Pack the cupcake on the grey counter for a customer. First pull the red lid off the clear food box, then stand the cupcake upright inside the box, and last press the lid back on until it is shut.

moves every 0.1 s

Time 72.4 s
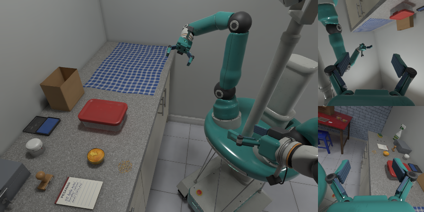C542 R522617460470521407409466522096e585577466 L562614349457538582410478463096e644584344

R500499500500500500496 L500499500500500500495
R495501499501501499500 L495502502
R487504496503504496486 L486507506501499500487
R476509492505507493500 L476513510502499500500
R467513489507509491483 L469517513503499501481
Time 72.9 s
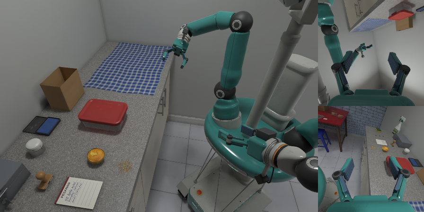C542 R514620457465529411408472527081e587577468 L554619352456536582410479461082e641584342

R458517487509511489500 L461521515503498501500
R451520486510514487480 L454524518504497501482
R448522485511515486500 L451527520504497501500
R448522485512516486480 L450528520504497501482
R448522485512516486500 L450527520504497501500
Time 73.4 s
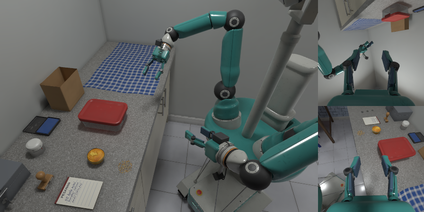C542 R487632449456555429412488545047e583580480 L529633362452530583412481456050e622589337

R447521484511516486480 L450527520504497501482
R447521484511516486500 L450527520504497501500
R447521484511515486480 L449527520504497501482
R448521484511515486500 L450527520504497502500
R448521484511515486482 L450527520504497502482
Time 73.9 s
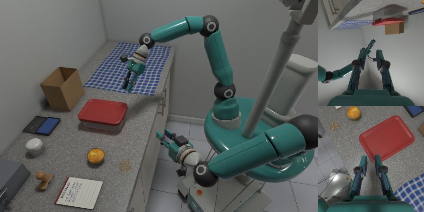C542 R459644440459579455425499567017e556585480 L501649374449523583414483451024e597601337

R450520485511515487500 L452526519504497501500
R454520487511514488500 L455524518504497501500
R458519488509512489493 L459522517504497501494
R462519489507510491500 L463519515503497501500
R466520490506508493500 L466517513503497501492
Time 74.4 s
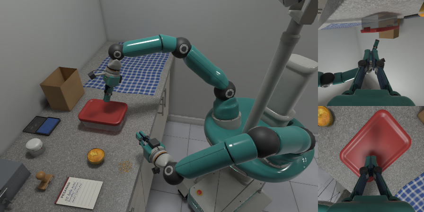C542 R435656433470593478442501581000e525604464 L478662383445517582417485447003e576619342

R476518492504505496500 L472514511503498501500
R485514495 L478511509
R494506499 L488504506501499501500
R499500501
hold
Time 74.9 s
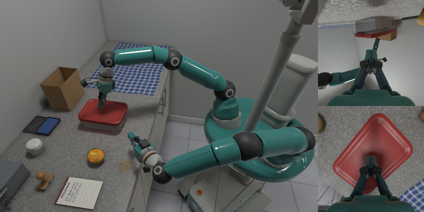C542 R429662431472594481444500583000e515615457 L470667386444514581417486445000e569630347

R500498500
L500499500
hold
hold
hold
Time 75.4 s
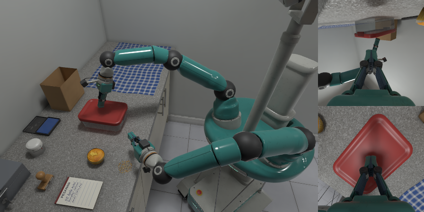C542 R429661431472594481444500583000e515615457 L470667386444514581418486445000e569630346

R501497501 L501498501
L501497501
R502497501
hold
hold
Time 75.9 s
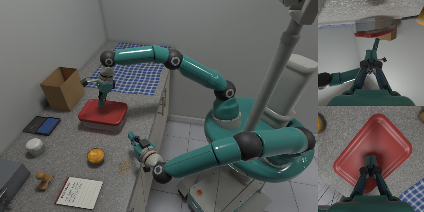C542 R429661431472594481444500583000e515615457 L470666386444514581418486445000e569630347

hold
R498508500
R497518500
R498520500
R501514500
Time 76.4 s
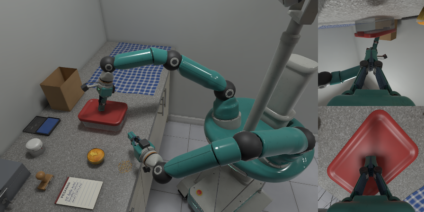C542 R428668431472594481444500583000e515616458 L470666386444514581418486445000e569630347

R510506499
R519504497500500500500
R527504495
R533504493
R536504493
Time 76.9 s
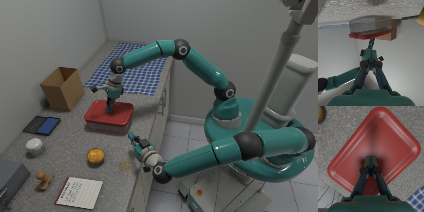C542 R440668429470593481445499583000e523605462 L470666386444514581417486445000e569630347

R535504493
R530504494
R525502495
R515492498 L499501502
R507483502498498499500 L498504504
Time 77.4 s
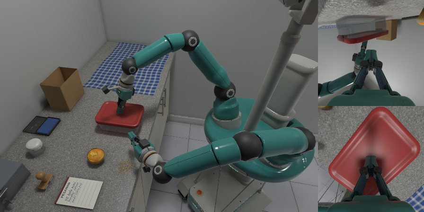C542 R452666426471594481444500583000e533596465 L470667387444514581417486445000e569630347

R508482512490491503500 L497508508
R513489524482485506500 L496511510
R515494531479482507500 L496512512
R514497530479482507500 L495512511
R514499528478482508500 L495511509
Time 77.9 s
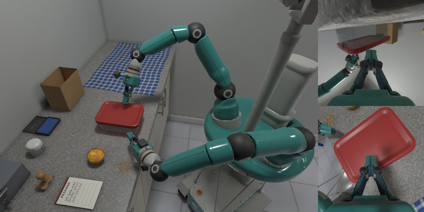C542 R458663440473578443422517561000e541592478 L467674392444514581418486445000e566635349

R516499530476480508500 L496509507
R516500532474478509500 L498505506
R514505528474478510500
R511513520475479510500
R507523511477480509500
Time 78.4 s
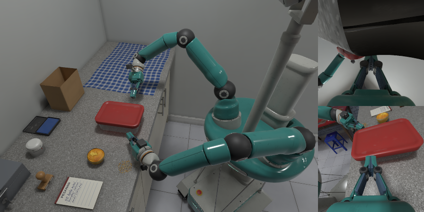C542 R466667454492538408403520517000e532605491 L466676394444514581418486445000e564637351

R504528505480482507500
R503525502483485505500
R502517501488490504500
R502508500495495502500
hold
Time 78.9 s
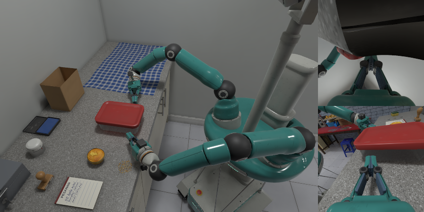C542 R466677455508517402401514494000e519626496 L466676394444514581418486445000e564637351

R501498499500500500500
hold
R500500497 L498500504500500501500
R500502491500498500500 L493503514499499502500
R500503486 L487504522498499503500
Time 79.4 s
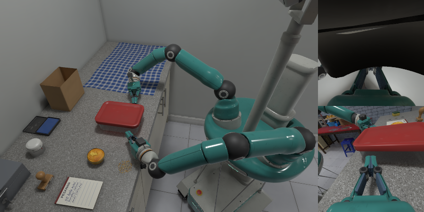C542 R466677452510517402401514493000e518626495 L464677398443514581418484445000e563639353

R501502483 L484502523
R502499483 L487499519
R501496486 L494497512
R500496488 L499496507
R499497488 L502497506
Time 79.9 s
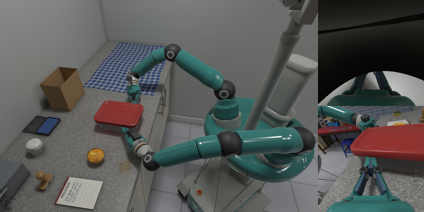C542 R466677445510517402401514493000e518624492 L459677403441514580419483444000e560644359

R498498485 L503498509
R498498484500500498500 L503499512499502501500
R499498484500501495500 L504500515496503505500
R500498486501502488500 L504500517492505510500
R501498487502502482500 L504499518489506514500
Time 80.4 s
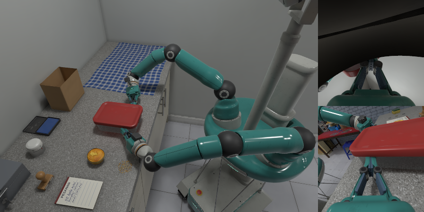C542 R466677443509517402404526495000e517624491 L458677402440514579422471445000e561643358

R502498488502503481500 L503499518488506516500
R502498487502503481500 L503499518488506516500
R502498488502503480500 L504499518487507516500
R502498490501502485500 L504499518489506514500
R502499497500500498500 L503500516494505508500
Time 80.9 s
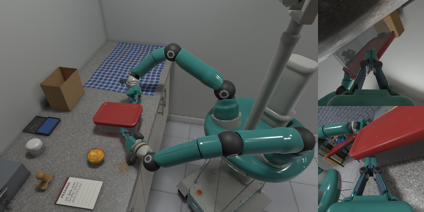C542 R467677444509517402415553501000e518623491 L458676402440514579431442458000e561643358

R502500504499498508500 L503500513
R502501508499497512500 L502501508
R502501510499497514500 L504500500
R500500514498497514500 L510499489
R498498518499498513500 L514497483499500503507
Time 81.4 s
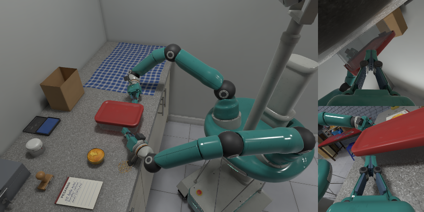C542 R467678449510517402406534496000e518625493 L460677402442514580430440461000e561642357

R497496517502499513500 L511496486495501511500
R497492514507500513500 L508496491490502519513
R495485512512503513500 L508494490485502527500
R492476507516505512500 L508492491483503533513
R490470499519507510500 L505493497482503534500
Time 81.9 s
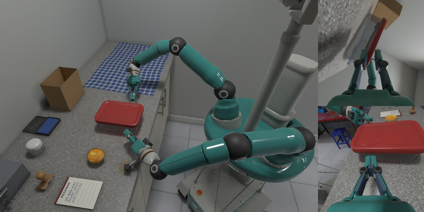C542 R464672456501535406401510503000e524616494 L465674395441507580460411478019e564638352

R489470494520508507500 L500495503483502532516
R491474494517507504500 L498495506486502527500
R494480497512505503500 L498496505490502519500
R497490499 L499498503495501509500
L500498501498500503500
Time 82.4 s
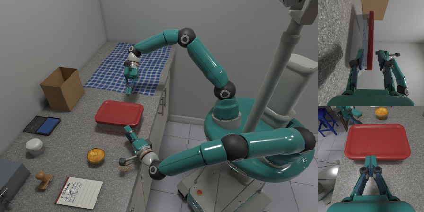C542 R460661453488557419401500514000e533602488 L465673397442500581500400500034e563641353

hold
hold
R501498500
hold
R501499500
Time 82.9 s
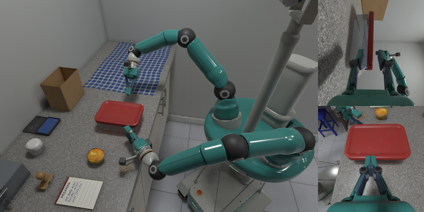C542 R460661453488557419401500514000e533603488 L465673397442500581500400500035e563640353

hold
R500499500
hold
hold
L494497509
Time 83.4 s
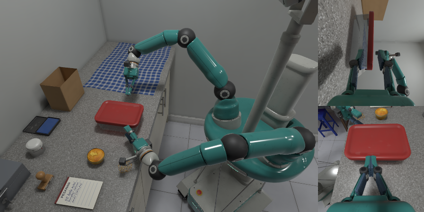C542 R460661453488557419401500514000e533603488 L464673397442500581500400500035e563640353

L487496516500500500497
L487497517
L491498513500500500496
L495498508
L497499506500500500470
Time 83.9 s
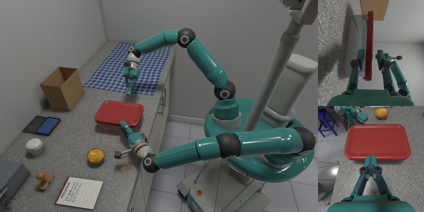C542 R460661453488557419401500514000e533603488 L459672404442500581500400501029e560646359

hold
hold
hold
hold
hold
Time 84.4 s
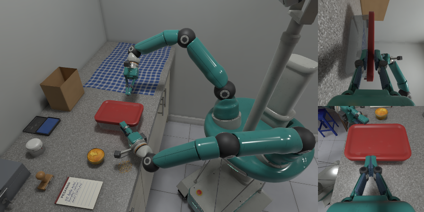C542 R460661453488557419401500514000e533603488 L458672405442500582500400500016e560647360

L500498500501499500500
L500498500503499500500
L501498500506500499500
L501499499506500499500
L500499498506500499500
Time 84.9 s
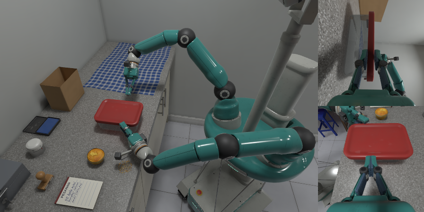C542 R460661453488557419401500514000e533603488 L458672404441495581499400493016e559648359

L500498497
L500498495502500500500
L499498494
L499498494
L500493496
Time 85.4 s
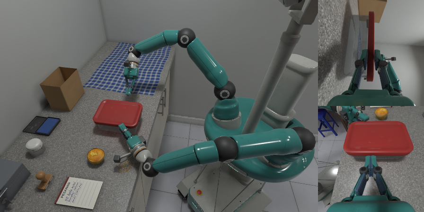C542 R459661453488557419401500514000e533603488 L458672401442493581498401490016e559651359

L500488496
L500482493499499501500
R501498499501500500510 L500479487498498501500
R499498493502502500509 L500474475498497500500
R496496485503504499532 L500473463497495500500
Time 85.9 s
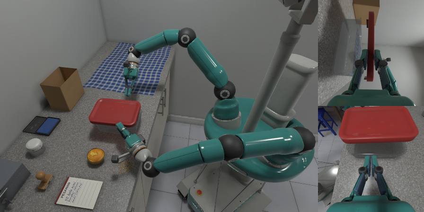C542 R459661451487559420401500516006e533602487 L457662393438495579499400493016e561644355

R491495471506506497500 L502482450498492501500
R487494458510509496540 L505492440499491501500
R484492448512511496540 L507497435500490500500
R483491444512512496540 L509498435500490500500
R483494444511512496540 L511498437500490500500
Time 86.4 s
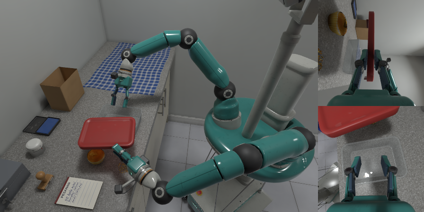C542 R452658428480573434405503532049e533598476 L460658362427496568500400495016e569637340

R482498444511511497540 L513499437500489500500
R482504444510510497531 L515499437500489500500
R483508445508509497519 L517498437500490500500
R484514448506507498500 L518498439500490500500
R485518450505506499500 L518498443500490500500
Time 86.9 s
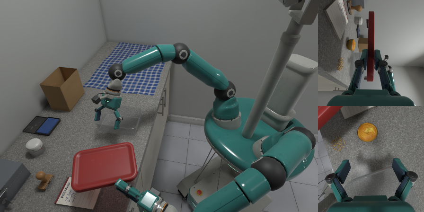C542 R441663395475584453413501549096e522606455 L469659324414497550501400495016e579635326

R485519452504505499500 L515498455500492501500
R487518457504504499500 L510498470500495501500
R490514469503503499500 L505498486
R494508480
R498503491500501500500
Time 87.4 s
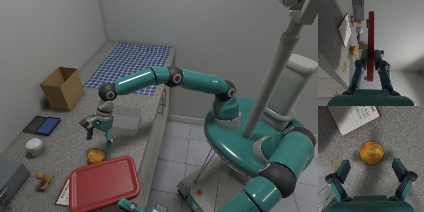C542 R436671377474587459416500554096e514623435 L473659313411496545502400495016e584635321

hold
hold
hold
hold
R500498501
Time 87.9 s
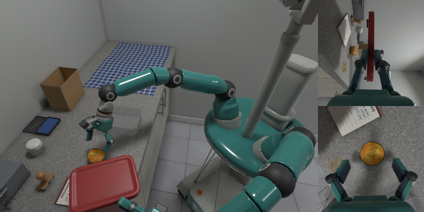C542 R435671377474587459416500554096e514624434 L473659313411496545502400495016e583635321

R499497501
hold
hold
hold
R500502499500500501500
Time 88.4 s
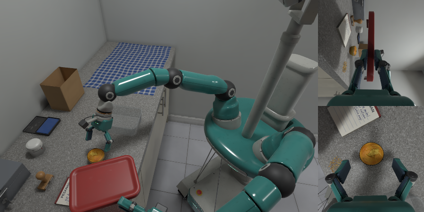C542 R435671377474587459416500554096e514625434 L473659313411496545502400495016e583635321

R498508497499500501500
R496515494498500502500
R494521492497500502500
R493521491496500502500
R493520492497500502496
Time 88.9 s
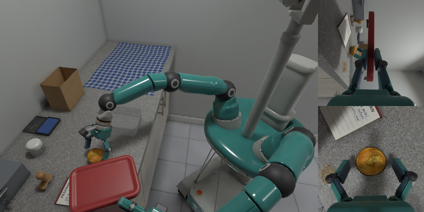C542 R432681373471585455416500554096e512629433 L473659313411496545502400495016e583635321

R495514493
R498509495
hold
R500499500
hold
